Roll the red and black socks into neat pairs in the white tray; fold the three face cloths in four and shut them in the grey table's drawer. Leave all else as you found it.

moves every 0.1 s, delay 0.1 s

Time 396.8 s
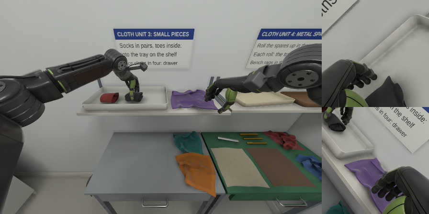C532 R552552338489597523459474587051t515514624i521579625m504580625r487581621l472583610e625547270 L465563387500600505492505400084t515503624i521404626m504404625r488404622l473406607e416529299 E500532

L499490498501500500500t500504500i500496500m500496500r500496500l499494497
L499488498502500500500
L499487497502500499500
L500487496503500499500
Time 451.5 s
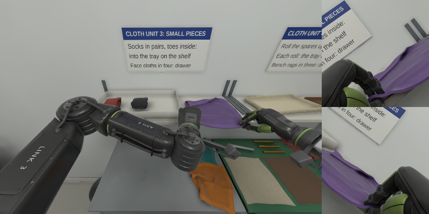C532 R585572332482574564480433572000t516537626i524548625m505551627r490540560l479540554e633556216 L534571337519574564479567429000t516459623i523444625m506445623r490458556l478458551e445545310 E500532

R498498497t501520493r500501497l500500498
Rl500501498
Rr500501498
Rr500501499
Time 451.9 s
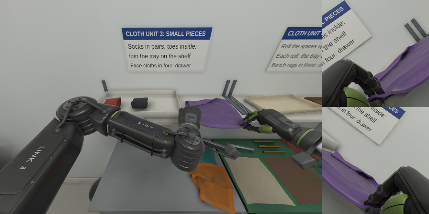C532 R585572331482574564480433572000t516537626i524548625m505551627r490541557l478541551e633556216 L534571337519574564479567429000t516459623i523444625m506445623r490457556l478458551e445545310 E500532

Rl500501499 B498500500
Rr500502499 B488500500
B474500501
Li499507498 B461501501
Lm499503499 B450501501
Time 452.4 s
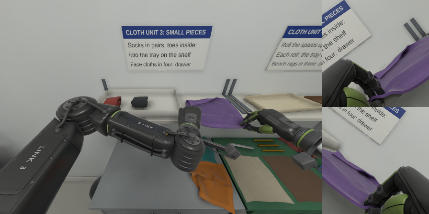C532 R585572330482575564480434572000t516537626i524548625m505551627r490543556l478542551e633556209 L534572335519575563479566428000t516459623i523444625m506445623r490457556l478458551e446544304 E500532

B444501500
B441500501
Lm500503499 B444500501
B450500501
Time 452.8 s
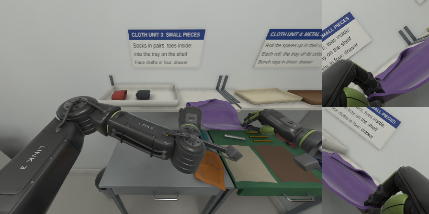C531 R585571331482574565480433571000t516537626i524548625m505551627r490543556l478542551e633556214 L534571336519574564479567429000t516459623i524445625m506446623r490457556l478458551e446545308 E500532

B459501500
B471501500
B485500500
B496504500
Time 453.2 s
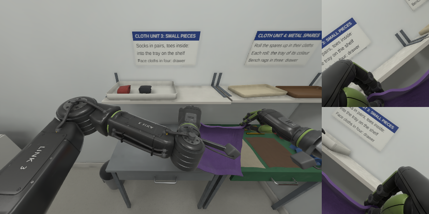C531 R585571332482574565480433571000t516537626i524548625m505551627r490543556l478542551e633556218 L534571337519574564479567429000t516459623i524445625m506446623r490457556l478458551e445545312 E500532

B501516500
B500531499
B498544498
B497554498
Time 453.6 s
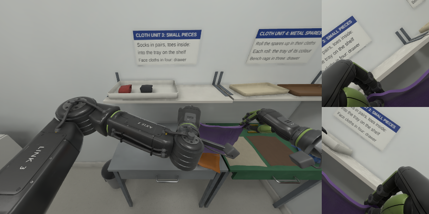C532 R584573331481575564480433572000t516537626i524548625m505551627r490543556l478542551e627556215 L532572336518575564479566428000t516459623i524445625m506446623r490457556l478458551e438545308 E500532

B497558498
B497558498
B497552498
B498542498
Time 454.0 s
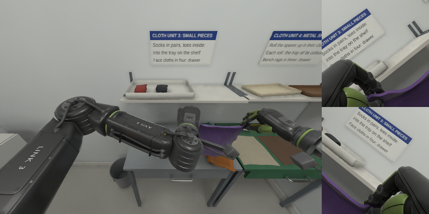C532 R585571332482574565479433571000t516537626i524548625m505551627r490543556l478542551e632556216 L534571337519574564479567429000t516459623i524445625m506446623r490457556l478458551e445545311 E500532

B499529499
B500515499
hold
hold
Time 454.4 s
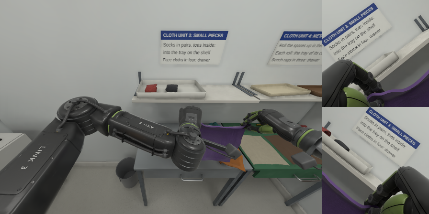C532 R586571331482574564480433572000t516537626i524548625m505551627r490543556l478542551e635556215 L535571337519574564479567429000t516459623i524445625m506446623r490457556l478458551e448545310 E500532

hold
hold
hold
hold
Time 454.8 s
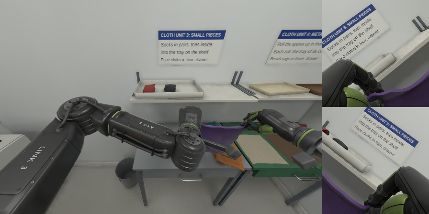C532 R585572331482574564480433572000t516537626i524548625m505551627r490543556l478542551e632556216 L534572336519575564479567429000t516459623i524445625m506446623r490457556l478458551e444545310 E500532

hold
hold
hold
hold
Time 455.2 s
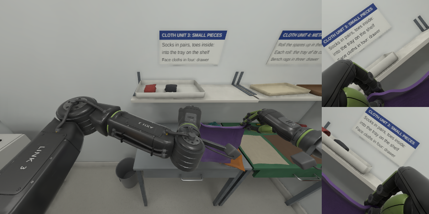C532 R585572331482574564480433572000t516537626i524548625m505551627r490543556l478542551e633556216 L534572337519574564479567429000t516459623i524445625m506446623r490457556l478458551e446545310 E500532

hold
R497498499
hold
R498502499e500504500 L498502499e501504500
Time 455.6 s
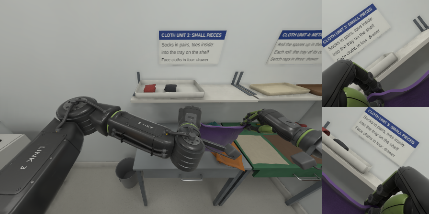C532 R585572331482574564480433572000t516537626i524548625m505551627r490543556l478542551e633556216 L534572337519574564479567429000t516459623i524445625m506446623r490457556l478458551e445545310 E500532

R499509499e500510499 L499509499e501510500
R499515499e500516499 L499516499e501517500
R499520498e500521499 L499520498e502521500
R499524498e500522499 L499524498e502524501
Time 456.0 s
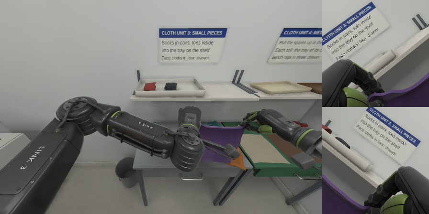C532 R585572331482574564480433572000t516537626i524548625m505551627r490543556l478542551e633557216 L534572337519574564479567429000t516459623i524445625m506446623r490457556l478458551e445546310 E500532

R499521499e500519500 L499521499e501521500
R498520500e500519500 L499520500e501520500
R498521499e500521500 L498520499e501521500
R498518499e500520500 L498518499e501520500
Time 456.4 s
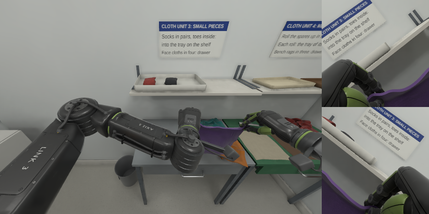C532 R585573332482574564480433572000t516537626i524548625m505551627r490543556l478542551e633558216 L534573337519574564479567429000t516459623i524445625m506446623r490457556l478458551e446547310 E500532

R499517499e500519499 L499518499e501519500
R499519499e500520499 L499519499e502520500
R499518499e500519499 L499518499e502519500
R499517499e500518499 L499517499e501518500
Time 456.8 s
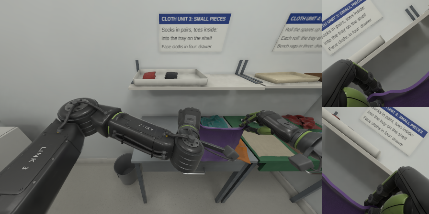C532 R585574332482574564480433572000t516537626i524548625m505551627r490543556l478542551e633558216 L534574337519574564479567429000t516459623i524445625m506446623r490457556l478458551e446547311 E500532

R498517499e500518499 L499517499e501518500
R498518499e500519499 L499518499e501519500
R499518499e500520500 L499518499e501520500
R499519499e500520499 L499519499e501520500
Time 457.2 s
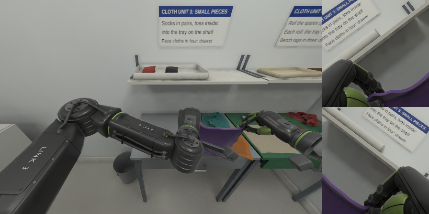C532 R585573332482574564480433572000t516537626i524548625m505551627r490543556l478542551e633558216 L534573337519574564479567429000t516459623i524445625m506446623r490457556l478458551e446547311 E500532

R499516499e500519500 L499516499e501518500
R498511499e500516500 L499511499e501514499
Re500509500
R499500500
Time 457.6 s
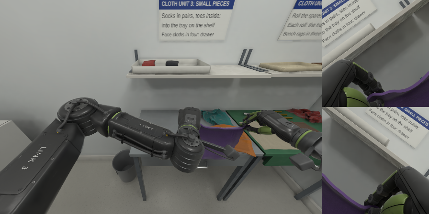C532 R585571331482574564480433572000t516537626i524548625m505551627r490543556l478542551e633556216 L534572337519575564479567429000t516459623i524445625m506446623r490457556l478458551e446545310 E500532

hold
hold
hold
hold
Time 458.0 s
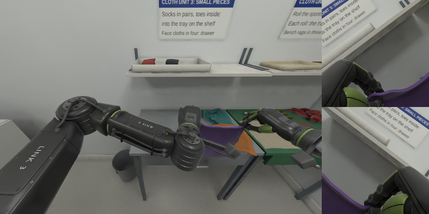C532 R585571332482574564480433572000t516537626i524548625m505551627r490543556l478542551e633556216 L534571337519574564479567429000t516459623i524445625m506446623r490457556l478458551e446545310 E500532

E500505
E500525
E500551
E500568
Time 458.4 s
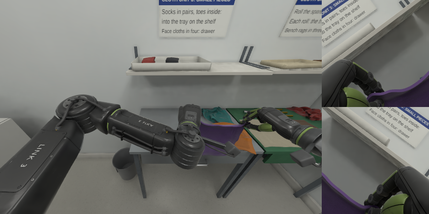C535 R585570332482574564480433572000t516537626i524548625m505551627r490543556l478542551e633555217 L534570337519574564479567429000t516459623i524445625m506446623r490457556l478458551e446543311 E500535

E500565
hold
hold
hold
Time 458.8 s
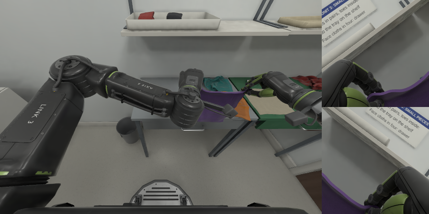C549 R585565335482574564480433572000t516537626i524548625m505551627r490543556l478542551e633550219 L534565340519574564479567429000t516459623i524445625m506446623r490457556l478458551e446538314 E500549

hold
hold
hold
hold
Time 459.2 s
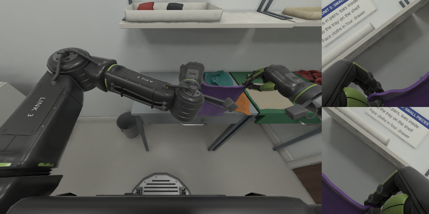C549 R585565335482574564480433572000t516537626i524548625m505551627r490543556l478542551e633550219 L534565340519574564479567429000t516459623i524445625m506446623r490457556l478458551e446538314 E500550

hold
R489499499498500499500 L489500498498500500500
R479499500496500499500 L479500497496500501500
R473499501495500498500 L473500498495500502500
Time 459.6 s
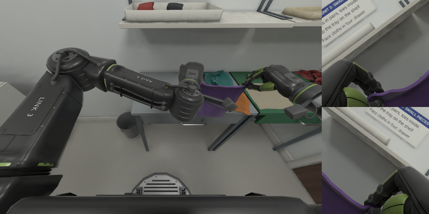C549 R582565335482576563480435573000t516537626i524548625m505551627r490543556l478542551e633550223 L531565339519576563479565427000t516459623i524445625m506446623r490457556l478458551e441538314 E500550

R474500501495500498500 L474500498495499502500
R475500500495499498500 L475501497495499501500t501491497e478498497
R475501500495499499500 L475501497495500501500e477497495
R475501500495500499500 L475501497495500501500
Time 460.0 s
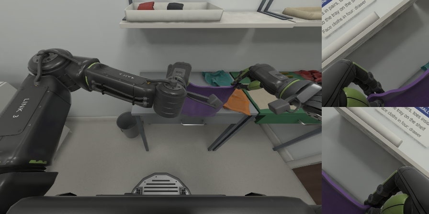C549 R572566335484581557477441578000t516537626i524548625m505551627r490543556l478542551e635550233 L521566338517580557478559423000t516459623i524445625m506446623r490457556l478458551e431538312 E500550

R474500500496500498500 L474500498495500501500t500490497m500503499
R474500501496500498500 L474500498495500502500
R474500501496500499500 L475501498496499502500
R474501500496500499500 L475501498496499501500i498507497e476500492
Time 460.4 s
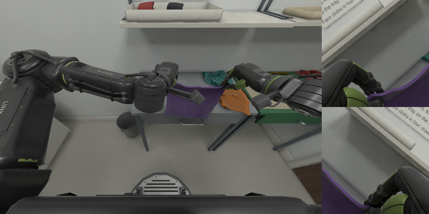C549 R562566335485585551476447581000t516537626i524548625m505551627r490543556l478542551e634550247 L510566337515585551477553418000t516459623i524445625m506446624r490457556l478458551e420538309 E500550

R474501500496500499500 L474501498496500501500m500504498e475498489
R474500500497500499500 L474501498496500501500
R474501499497500499500 L474502498496500501500t501490496
R474501499497500499500 L474501498497500501500
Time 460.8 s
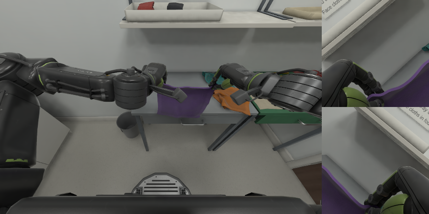C549 R551567335487587547476452584000t516537626i524548625m505550627r490543556l478542551e631550261 L499567337513588546476548415000t516459623i523445625m506446624r490457556l478458551e409539304 E500550

R474501500496500499500e486495534 L473501498497500501500m500504499
R474501500497500499500e484493533 L473501499497500501500
R473501500497500499500 L474502499497500501500
R473502499497500499500 L474502499497500501500
